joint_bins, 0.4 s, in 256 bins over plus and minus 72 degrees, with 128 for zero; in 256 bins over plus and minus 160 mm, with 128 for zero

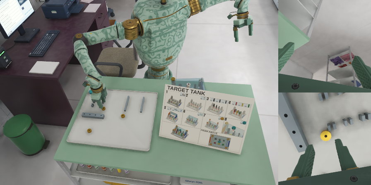R joints 91 106 -95 105 116 -90 -23, 297 -587 67, 2 0 -100, -74 68 -2, 40. L joints 135 85 -110 127 119 -102 74, 428 378 231, 38 0 -92, 0 100 0, 110. Torso joints 307. Base. Camera 1189 -738 1056, -62 28 -73, 49 87 -8

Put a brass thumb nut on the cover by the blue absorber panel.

130 129 123 128 126 131 154 92 128 128 128 128 128 128 128 255 129 128 128 128
